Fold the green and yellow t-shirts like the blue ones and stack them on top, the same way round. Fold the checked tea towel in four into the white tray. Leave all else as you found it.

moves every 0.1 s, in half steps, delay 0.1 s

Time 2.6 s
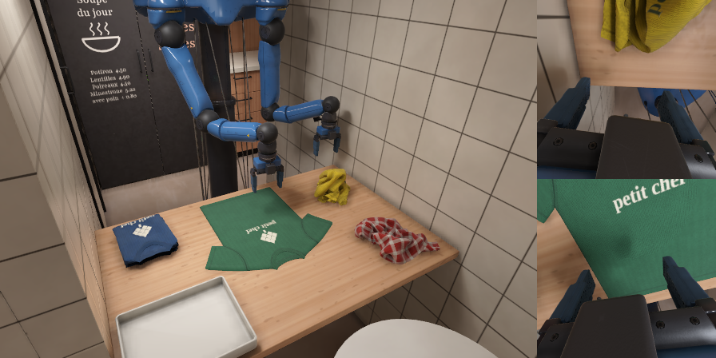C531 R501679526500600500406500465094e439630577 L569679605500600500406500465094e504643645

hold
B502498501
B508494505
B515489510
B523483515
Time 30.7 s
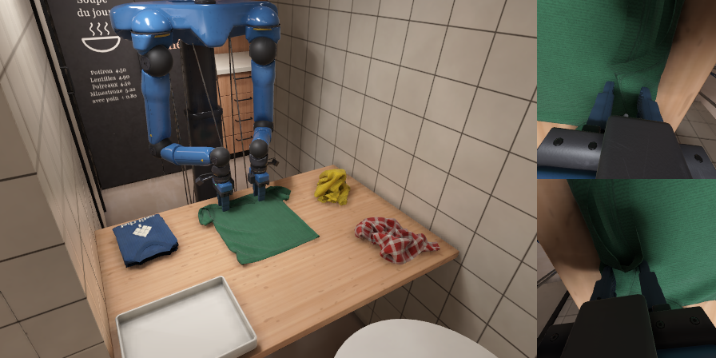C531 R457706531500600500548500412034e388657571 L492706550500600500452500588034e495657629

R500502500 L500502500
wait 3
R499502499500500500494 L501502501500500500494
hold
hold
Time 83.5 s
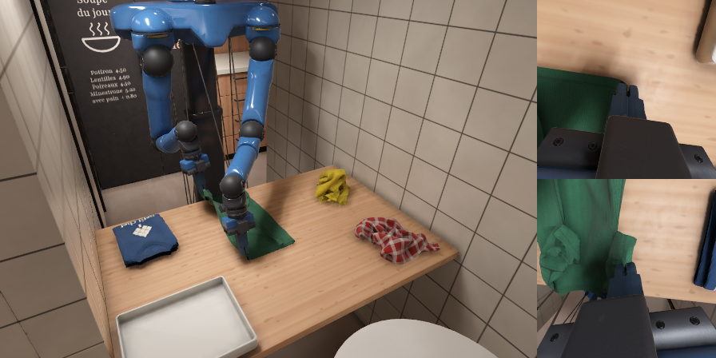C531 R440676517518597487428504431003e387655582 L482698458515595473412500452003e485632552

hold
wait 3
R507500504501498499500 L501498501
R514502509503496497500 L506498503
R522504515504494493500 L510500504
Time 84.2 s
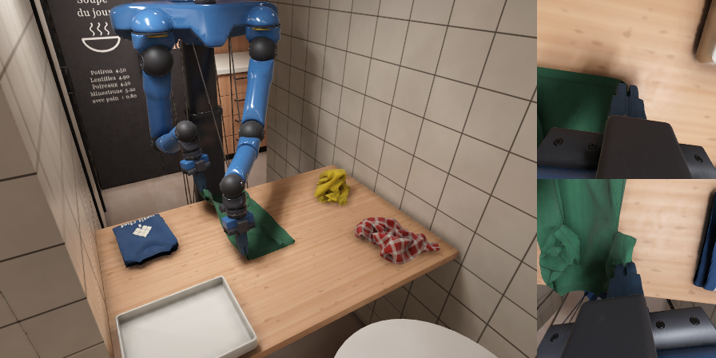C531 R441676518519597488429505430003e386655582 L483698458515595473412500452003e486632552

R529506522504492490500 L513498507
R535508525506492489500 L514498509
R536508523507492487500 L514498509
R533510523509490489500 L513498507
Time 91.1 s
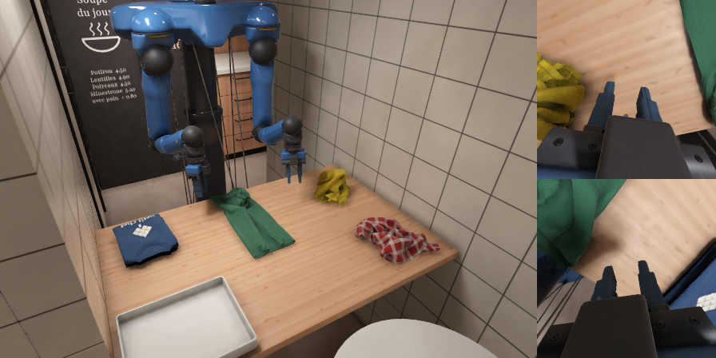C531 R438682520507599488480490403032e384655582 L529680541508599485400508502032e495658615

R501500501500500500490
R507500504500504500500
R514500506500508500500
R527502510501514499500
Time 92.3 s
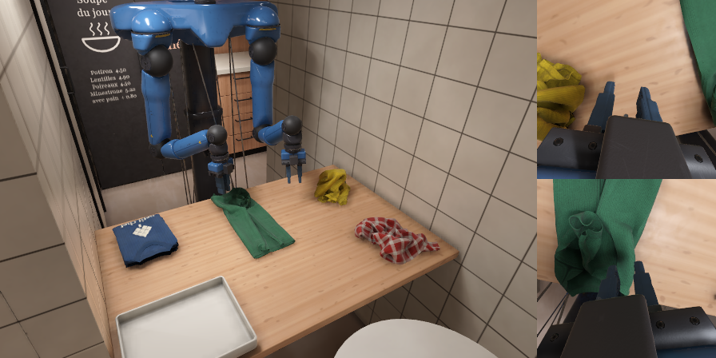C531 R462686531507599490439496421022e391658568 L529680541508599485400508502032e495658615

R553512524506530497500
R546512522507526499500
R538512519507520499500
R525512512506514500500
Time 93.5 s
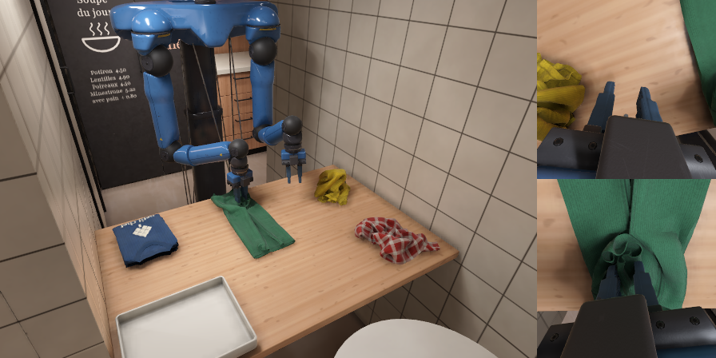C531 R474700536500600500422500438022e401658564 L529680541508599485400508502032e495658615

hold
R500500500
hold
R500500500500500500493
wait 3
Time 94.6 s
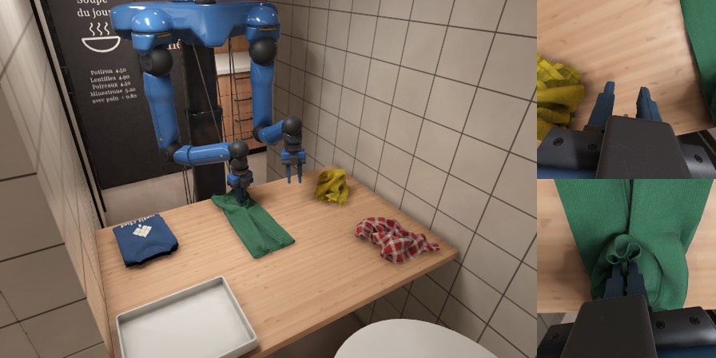C531 R474701536500600500422500438003e401658564 L529680541508599485400508502032e495658615

R500500500500500500497
hold
hold
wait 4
R500496500 L500494500
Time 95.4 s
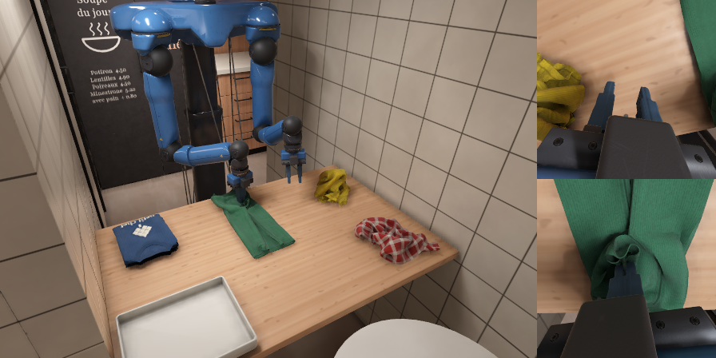C531 R474701536500600500422500438003e401658564 L529680541508599485400508502032e495658615

R500482500e499482501 L500482500e500482500
R500464500e499464501 L500466500e499464501
R499454501e499456501 L499454501e500456500
R499452501e500458500 L499450501e501458499
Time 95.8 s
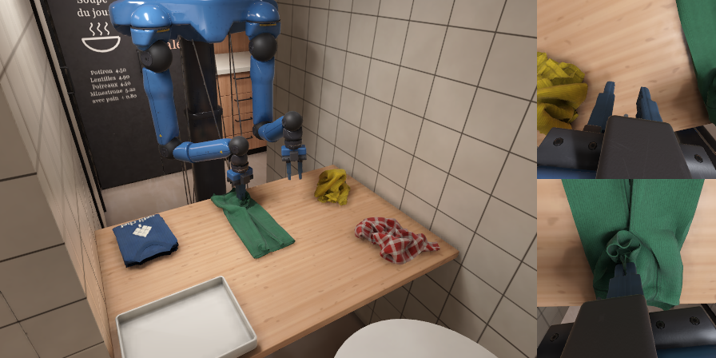C531 R474694536500600500422500438003e401652564 L529673541508599485400508502032e495652615

R499454501e500458500 L500452500e501458499
R500462500e499458501 L500464500e499458504
R500478500e497468500 L500480500e497468506
hold
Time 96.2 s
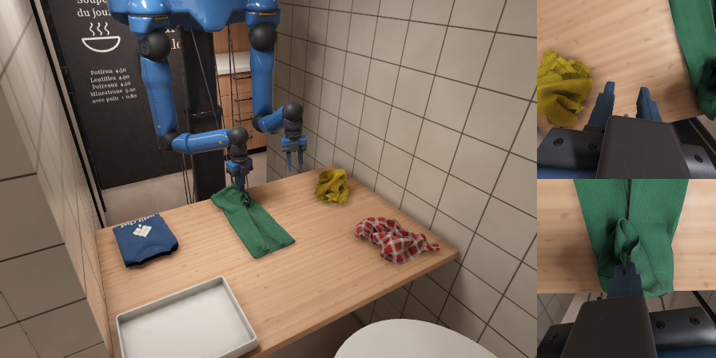C531 R474686536500600500422500438003e401643564 L529665541508599485400508502032e495643615

hold
hold
hold
hold
R492492497497502497500 L496500501497498500500
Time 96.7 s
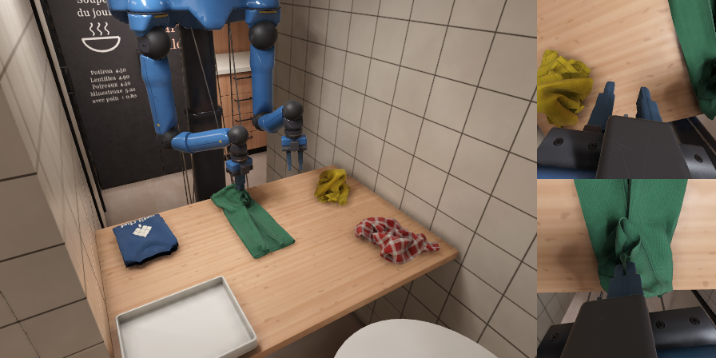C531 R474686536500600500422500438003e401643564 L529665541508599485400508502032e495643615

R483486494496504496500 L490504501
R471478490492506494500 L482510504500498503500
R459470484487508493500 L474514505503494509500
R449466479486510491500 L469518505504492510500
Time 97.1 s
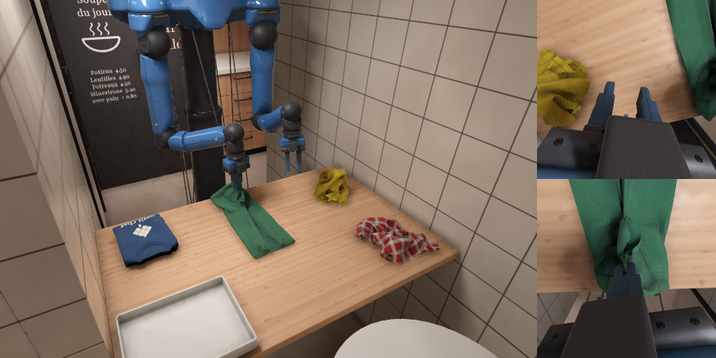C531 R469682534504600495420500440003e393643567 L526667541507599484400507500032e494643617

R444466479486512491500 L465520506501492510500
R444470479487514493500 L459522509501492510500
R447474479489514494500 L456524509501490513500
R449484479493512496500 L455526508501490513500
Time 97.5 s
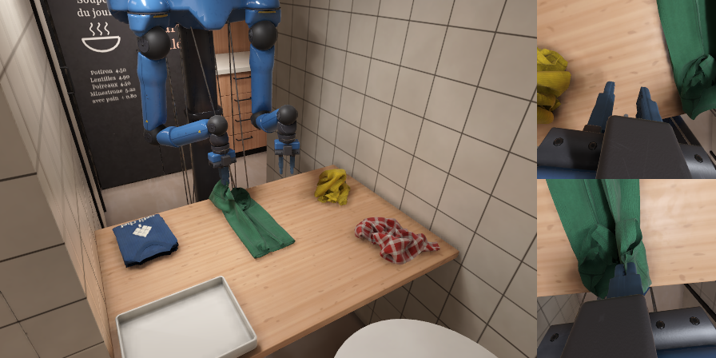C531 R457675530509598485414500448003e382641573 L517672543500599486400499493032e493643622

R454494481499514496500 L455526508501490513500
R455504479506516494500 L453528509501490513500
R454508478510516490500 L455526508500490511500
R454512478514518486500 L459524506501492510500
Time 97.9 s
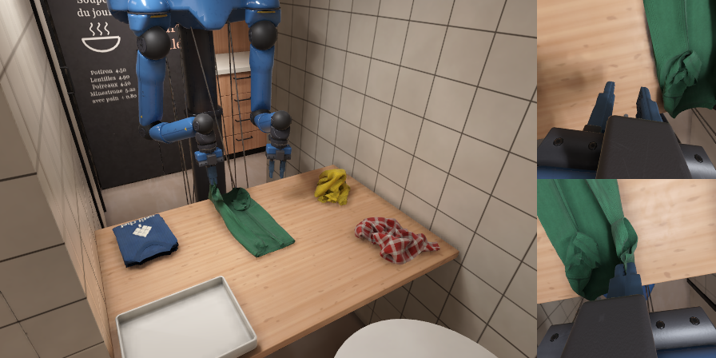C531 R446674525512598485409505458003e378639582 L507678545492599487402490485032e492642627

R455514479517518486500 L462522506501492510500
R459514481517516486500 L467518506501492510500
R465512484516514488500 L474514505500494508500
R475508488513510490500 L483510502500496506500
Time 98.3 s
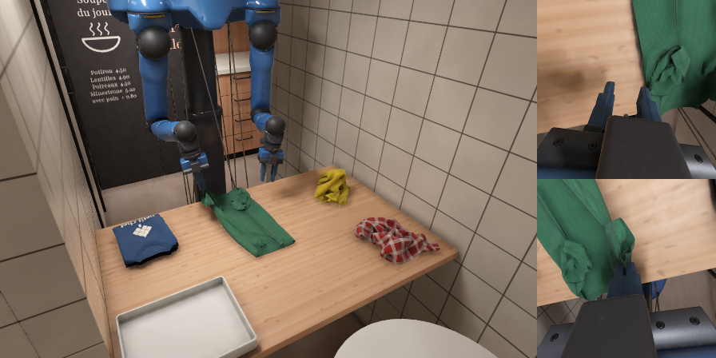C531 R437677521522597495406520471003e386638591 L499682546485598487404483479032e492642630

R483506491507506493500 L487506501500498503500
R492504494503504497500 L493504501
hold
hold
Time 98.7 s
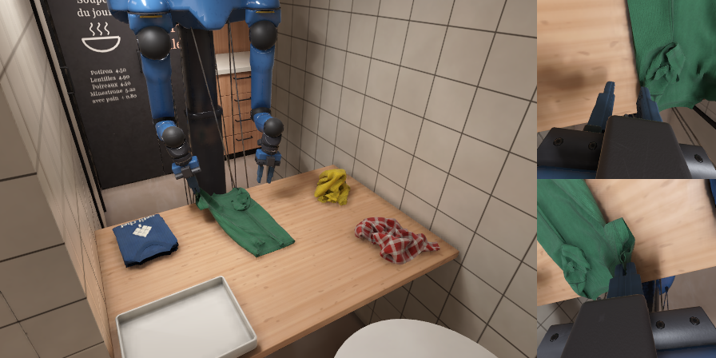C531 R434679519526597499406525476003e389638592 L497684547484598487404481478032e492642631

hold
hold
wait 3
R504496504499496501500 L504498501500502500500
R510492507494490506500 L511498503500506497500
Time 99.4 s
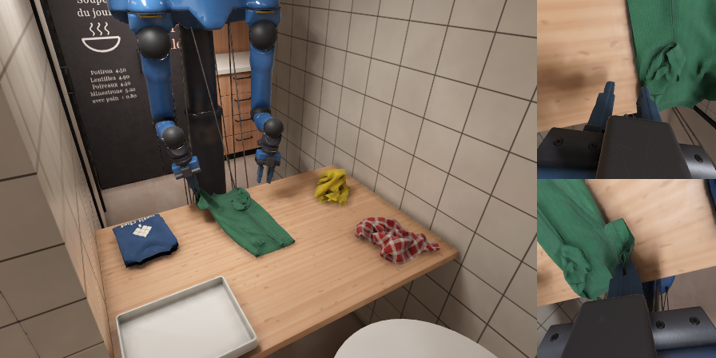C531 R434678519525597499406524475003e388638592 L497684547484598487404481478032e492642631

R517488512489484508500 L521498507501510496500
R524484516487480510500 L528498509500512494500
R527482519486476511500 L534496509499516493500
R529484519484474512500 L537496512500518492500
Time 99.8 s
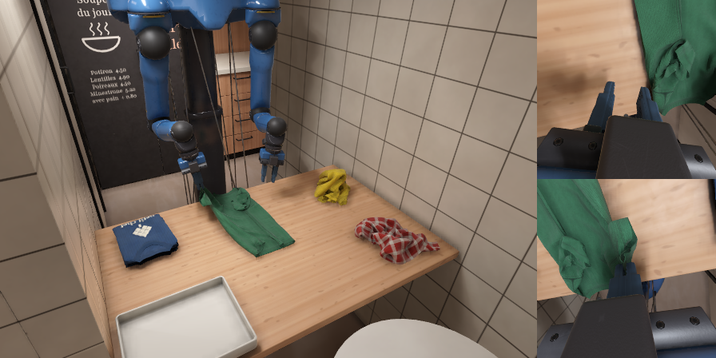C531 R439675523518598493410514459003e382638589 L503683548486598488402485488032e491642631

R529486519484474512500 L541498514502518490500
R529488519484474512500 L544498514502520490500
R529492519486474511500 L548496515502522490500
R531494520487474510500 L551496515500524489500
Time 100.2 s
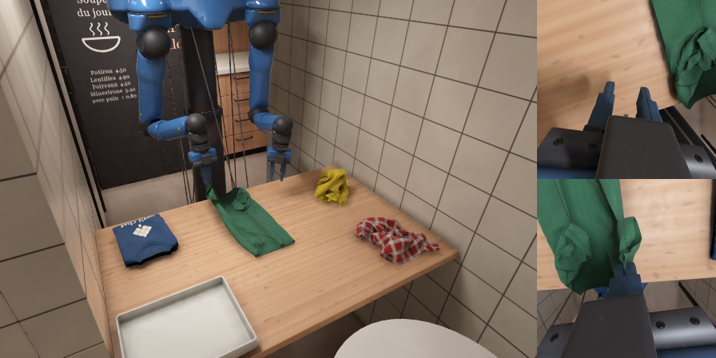C531 R445673527511598483419499441003e376638581 L513683552492599491400492503032e489642630

R535500522487472510500 L555496517500526489500
R535504522490472510500 L555496517502526487500
R536508521490470510500 L552496517502524487500
R538512522490470507500 L548496515502522490500
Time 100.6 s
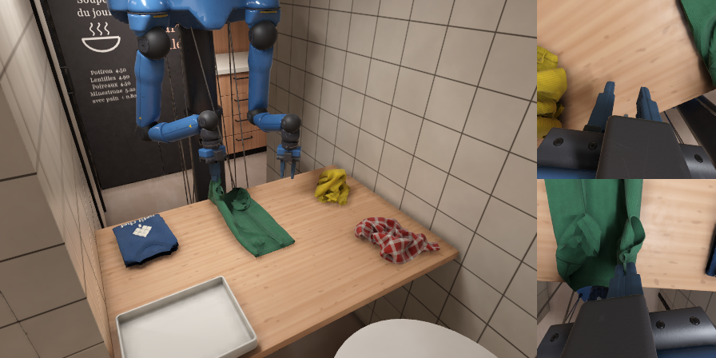C531 R453674531508597477434488426003e377640573 L525682555499600492403500522032e488642628

R539514523490470507500 L541496514500518492500
R538514522490472510500 L534496512500516492500
R536516521490474510500 L525498509502512493500
R535518522490476510500 L518500505501508496500
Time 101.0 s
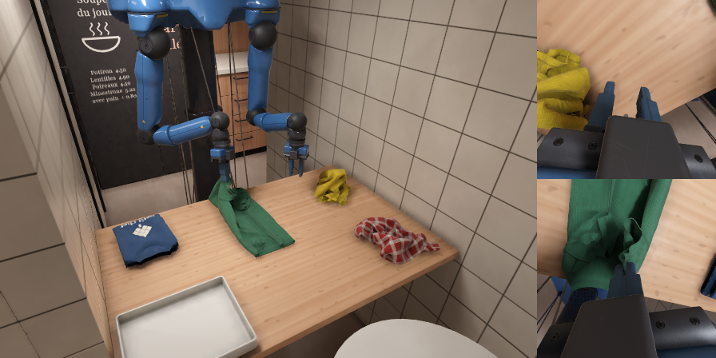C531 R462677536507595470452477415003e381641567 L532681558503600493406506534032e488642626

R535524522490476510500 L508500503500504497500
R534528520488478511500
R529530519488480511500
R527528516490484510500
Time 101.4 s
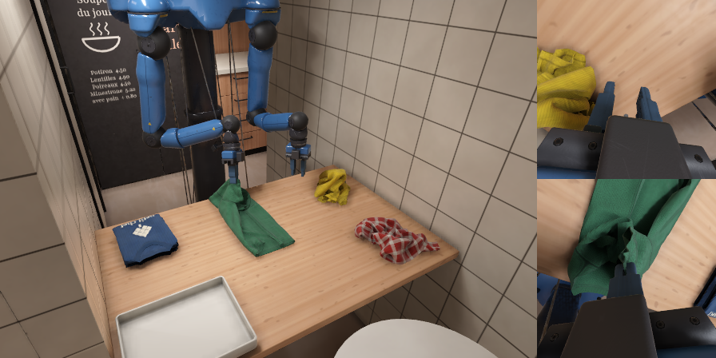C531 R469683541505593463470466411003e388642564 L533681558504600493407507536032e487642626

R515518510494492506500 L500500500
hold
hold
hold
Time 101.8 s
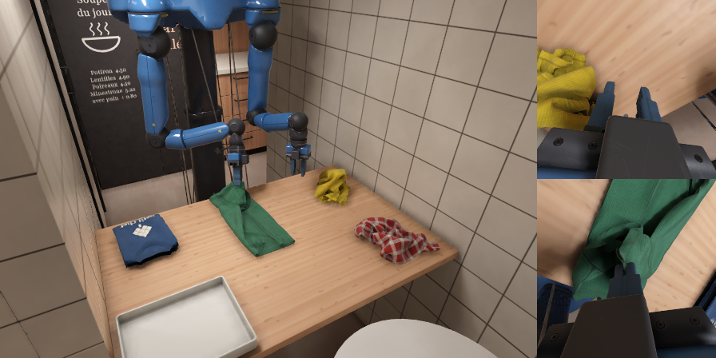C531 R471685542504592461474463411003e390643564 L534681558504600493407507536032e487642626

hold
hold
hold
R504506501504494499500 L499500490499498501504
R507514504511488497500 L496500479497496500500
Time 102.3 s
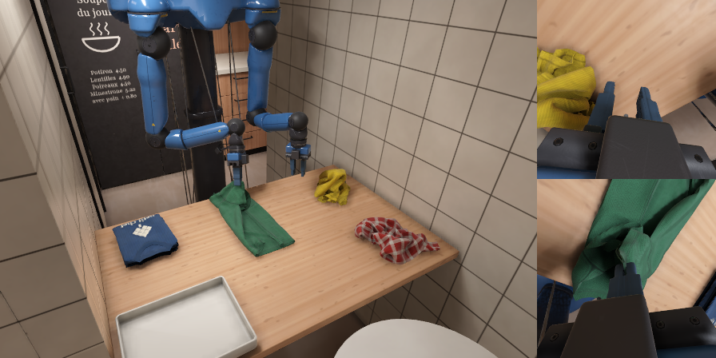C531 R471686542504592461474464411003e389643564 L533681558504600492407507536032e488642626

R511520506517484495500 L495500463497492500500
R513526507521480493500 L493502449494490500500
R513526507523482492500 L489504433494486500500
R511526509521486488500 L486504422492482500500
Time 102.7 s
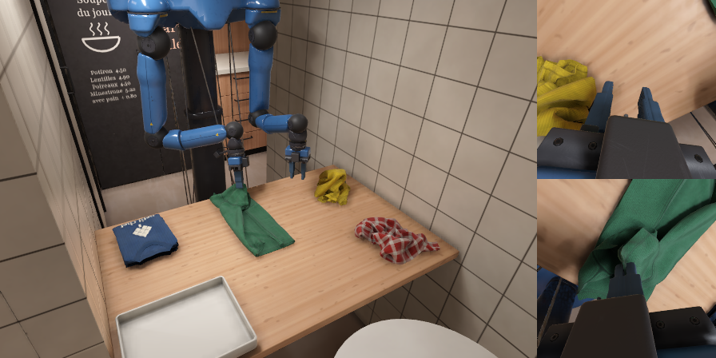C531 R474691543512596475485477404003e387642565 L532682548505599490405508529036e492643621

R508526506522488485500 L483504413492480500500
R506526506520490483500 L481504411492478500500
R507524504520492481500 L478504408492478500500
R504522504520492481500 L476504409492478500500
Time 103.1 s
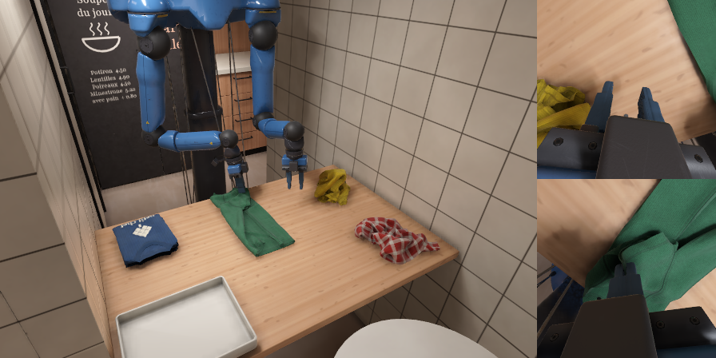C531 R476696545525597492492494401003e383641568 L528683529507599485401509513036e497643609

R504518504516494482500 L472506413493478501500
R503514503513496485500 L470506420494478503500
R501508501509498492500 L469506430494476503500
L467508437497476503500
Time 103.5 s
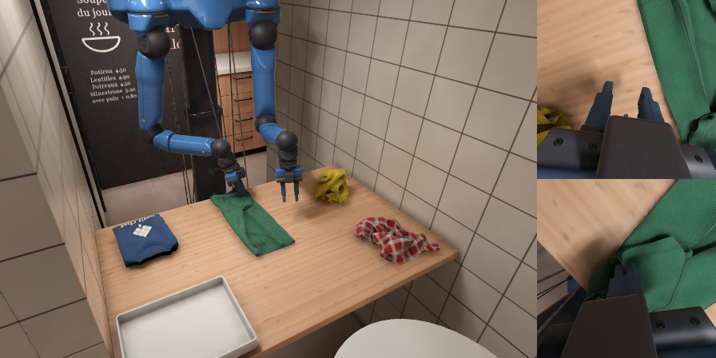C531 R476700545537593505496507400003e380641572 L522684510509598482400509495036e499641596

R501500501 L460512438500474506500
L453512437500472508500
L450514437500472508500
L450516440501470510500
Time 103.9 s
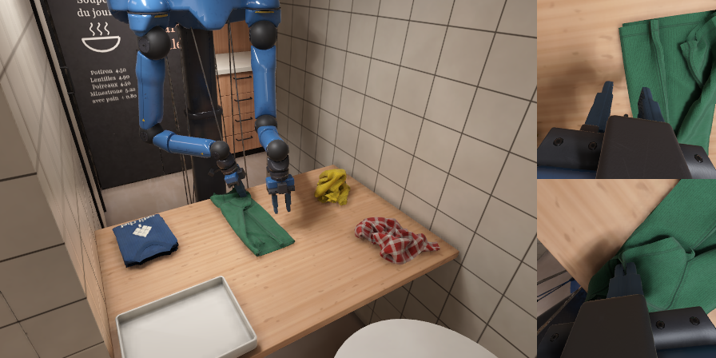C531 R477700546537593505496507400003e381641571 L512687496509598484403504475036e498637583

L450516442501470510500
L453518445501472510500
L456520451500474511500
L463522461501478510500
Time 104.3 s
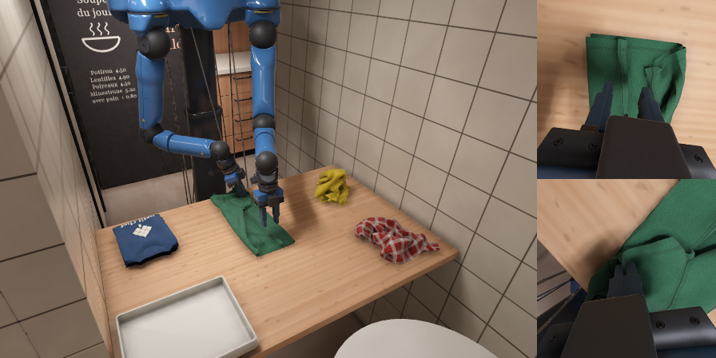C531 R477700546537593505496507400003e381641571 L502692484505599487411498454036e496631570

R500500500 L475522474501486507500
L485522484499492504500
L493526493499496501500
L499530499
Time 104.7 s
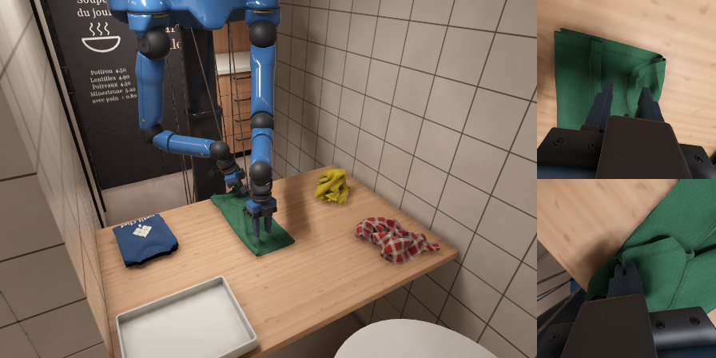C531 R477700545537593505496507400003e381641571 L497697478502599488417495445036e495628565

L500532500
L501534501
L501526501
L500518500
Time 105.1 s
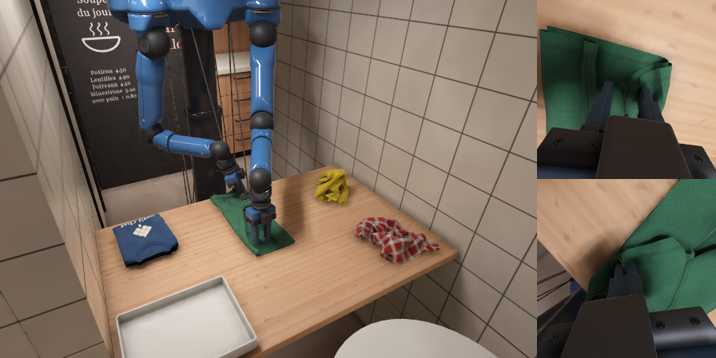C531 R477700545537593505496507400003e381641571 L497704478502599488417495445036e495627563

hold
hold
hold
hold
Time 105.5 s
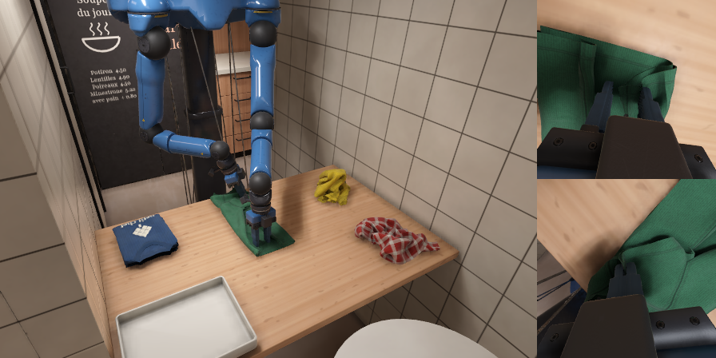C531 R477700545537593505496507400003e381641571 L497706478502599488417495445036e495626563

L499500501500500500494
hold
hold
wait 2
L501500501500500500494
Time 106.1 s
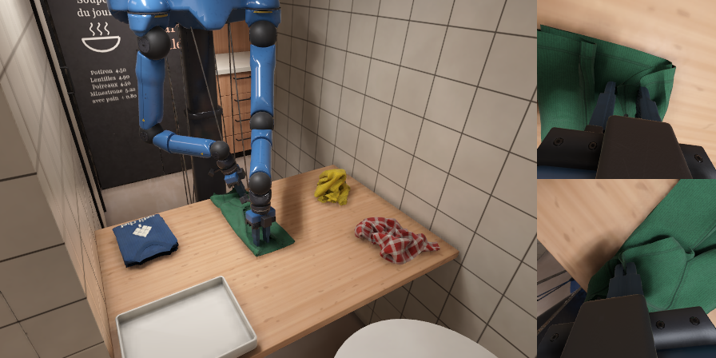C531 R477700545537593505496507400003e381641571 L496706478502599488417495445030e495627563

hold
L500500500500500500494
hold
L500500500500500500494
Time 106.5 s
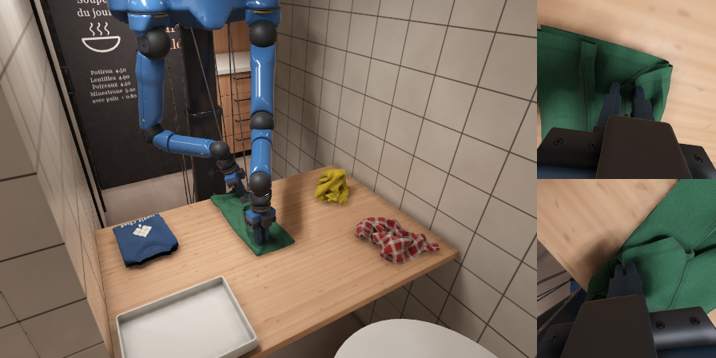C531 R477700545537593505496507400003e381641571 L496706478502599488417495445019e495627563

hold
L500500500500500500496
hold
L500500500500500500497
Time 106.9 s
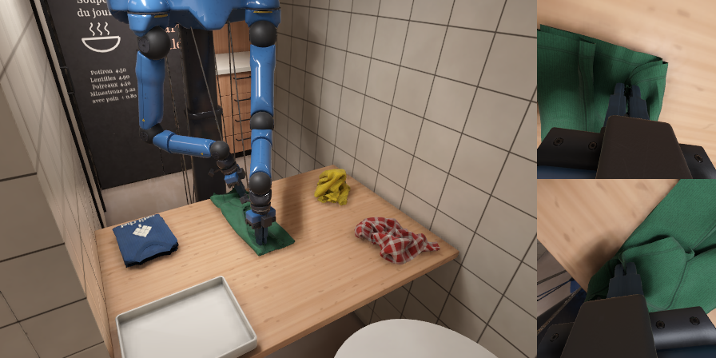C531 R477700545537593505496507400003e381641571 L496706478502599488417495445008e495627563

hold
hold
hold
L500500500500500500497
hold
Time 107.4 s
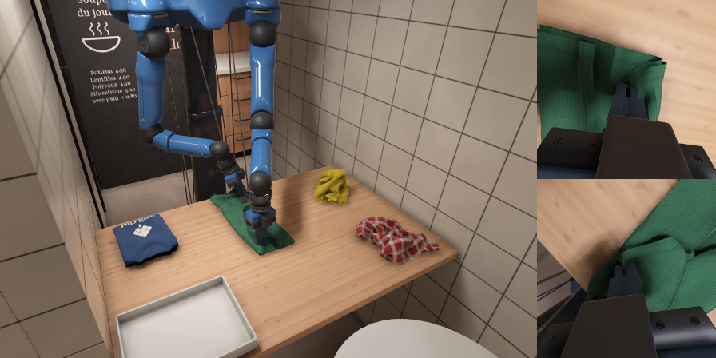C531 R477700545537593505496507400003e381641571 L496706478502599488417495445004e495627563

hold
L500496497500502497504
L502490493499504496500
L499484487499506496500
L499480484499508493500
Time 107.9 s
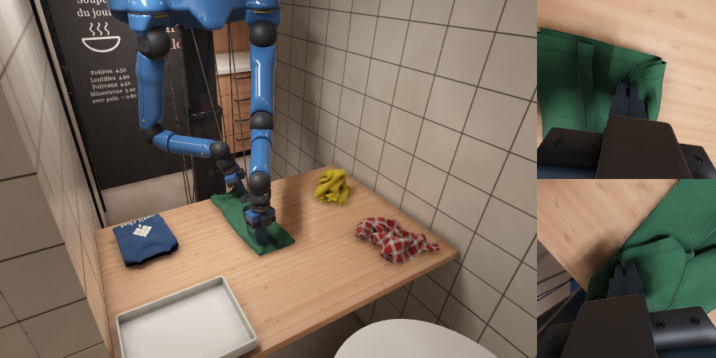C531 R477700545537593505496507400003e381641571 L497704477503599487415496447004e495626562

L500482483497508491500
L503486483496508493500
L505492485496504496500
L506498486496502496500
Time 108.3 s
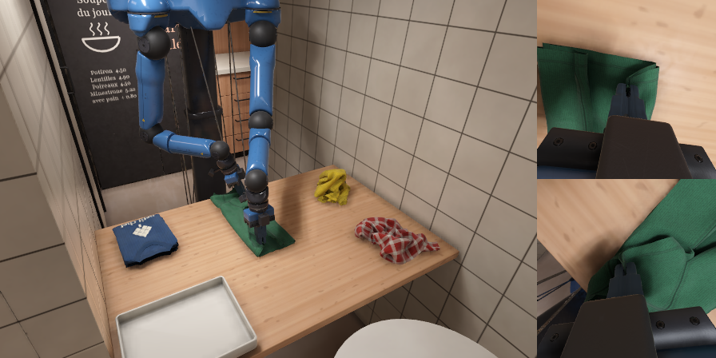C531 R476700545537593505496507400003e381641571 L497701474508598485412499452004e494625560

L507504485496500496500
L507508482494500497500
L509510483494500497500
L509510486494500497500
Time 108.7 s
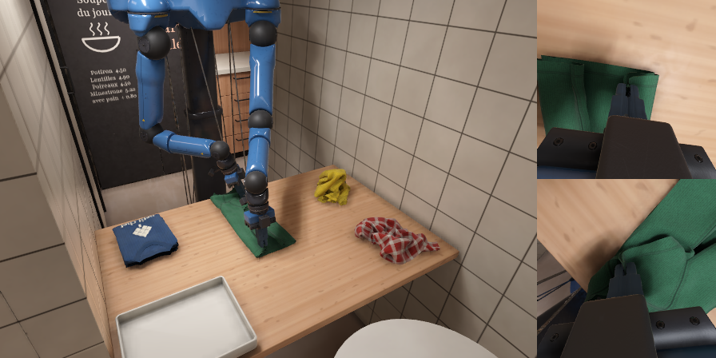C531 R477700545537593505496507400003e381641571 L498702470510598481412500452004e494623558

L507508487
L504506490497500500500
hold
hold
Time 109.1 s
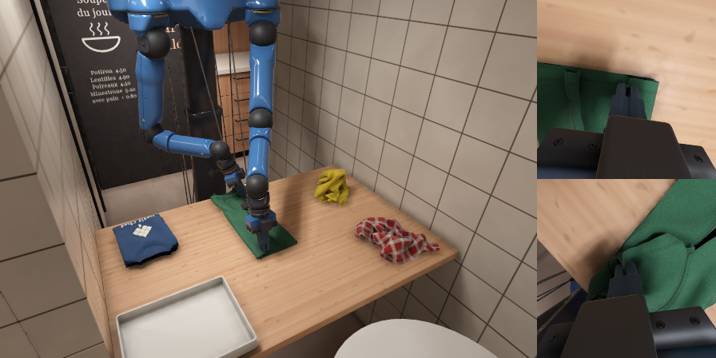C531 R477700545537593505496507400003e381641571 L500704468511597479412500452004e494621556

hold
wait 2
R501498501501500499523 L501500501500500500528
hold
R501498501 L504500501
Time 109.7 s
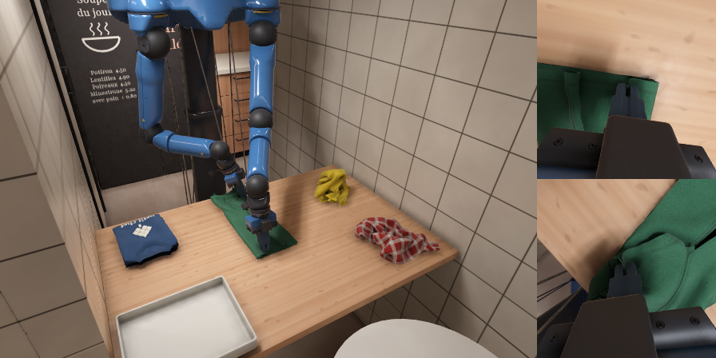C531 R477700546537593506496508400003e381641572 L500704468511597479412500452004e494621556

R503498500 L506500503
R504496501 L507498504
R503494503 L508496506
R501490501 L508496506
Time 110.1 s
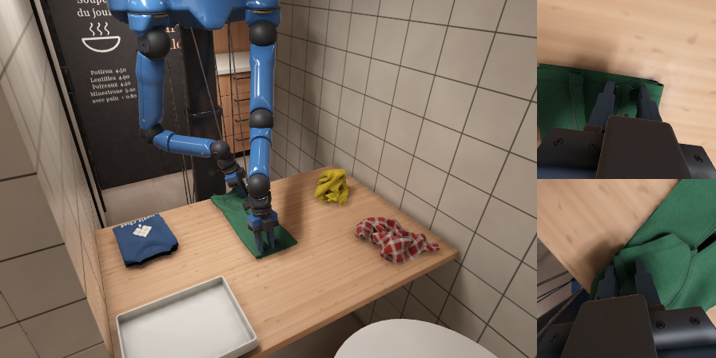C531 R477699546537593506496508400026e381641571 L501704469511597479412500452032e495622557

R499488499499498501500 L508492506
R493476496499498504500 L508478506
R490462493499498504500 L510466510
R486456491499498504500 L511458514
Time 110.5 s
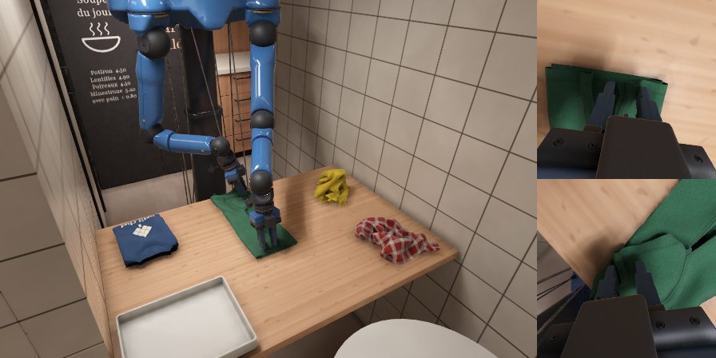C531 R476694545535593505497507400026e381641571 L503699470511597478412499452032e496625561

R482456490498498507500 L511456517
R479464487497496508500 L511462520
R478476485497496508500 L512472524501502499500
R475486485497494508500 L515478536501508499500
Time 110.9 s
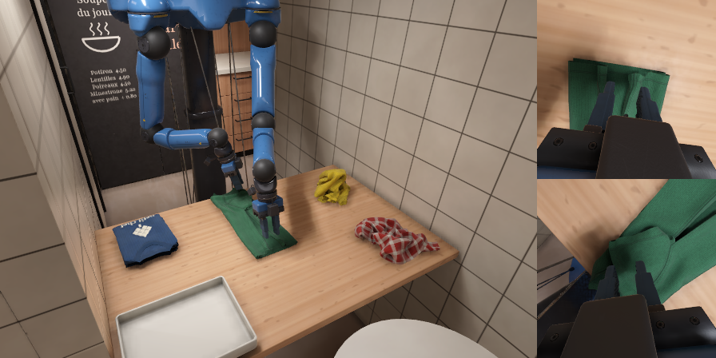C531 R472686542530595504499505400026e382641572 L506691475511597478412500453032e497629567

R471490484496492507500 L513484551503514497500
R464494482494492508500 L513488568506522497500
R461494482494492508500 L511488578506528497500
R461494482494490508500 L510488579506532497500
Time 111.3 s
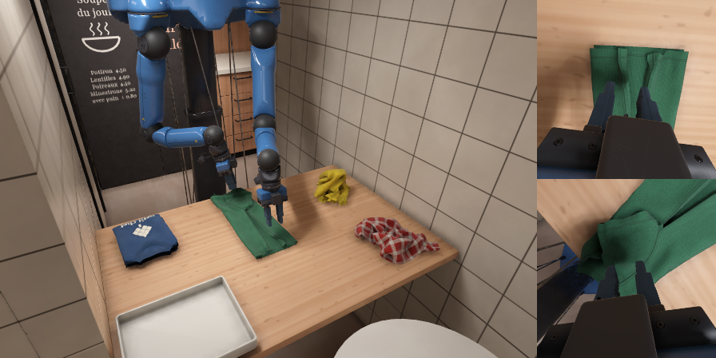C531 R464684538524597503505502400026e381640575 L509688489510597480405502467032e497636580

R464496482494490508500 L508490578507532499500
R466496482494492508500 L508494575507532499500
R469498482494492508500 L508496572506532497500
R469498482496492507500 L508494572507532496500
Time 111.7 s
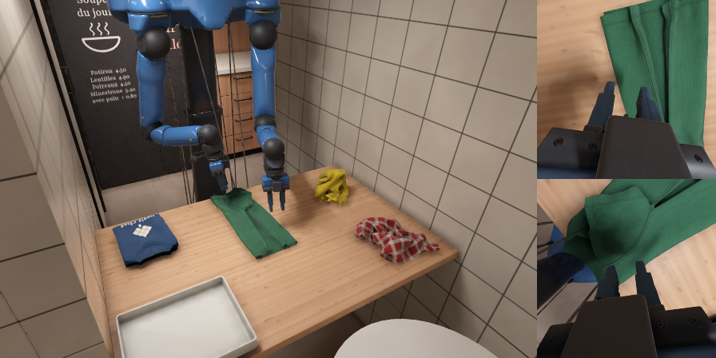C531 R456684534518598500512498401026e380640577 L511686506506598482400505492032e497641595

R469496485496492507500 L506494572507532496500
R468496487496492507500 L504494571506532497500
R471498487496492507500 L507494571507532499500
R472498485496492507500 L507496571509530497500
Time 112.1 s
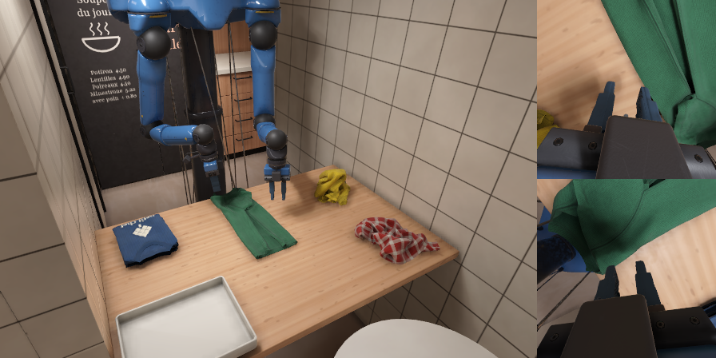C531 R449683531513599498519496402026e379639580 L512684522504599485402507517032e496643607

R472498485496492507500 L506496569507530496500
R472498485494492506500 L506496569506532497500
R469498485494492506500 L504496571507532499500
R471498487497492506500 L504496571507532496500
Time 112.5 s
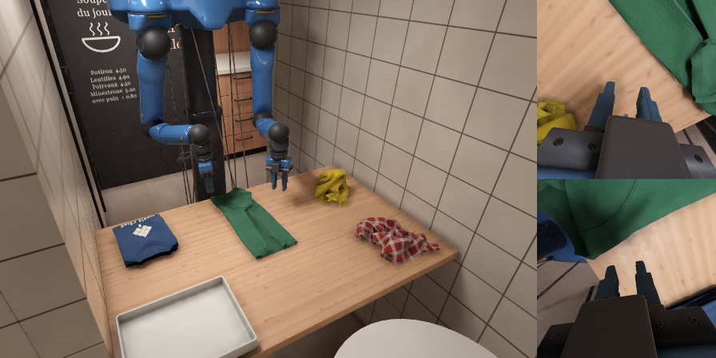C531 R443683528509599495525493403026e379639583 L513683537503599489409507541032e494643619

R472498485497492506500 L504496571507532496500
R472498485496494507500 L504496568506530497500
R475498488494494506500 L504496562506528497500
R480500491497494503500 L503498547504520499500
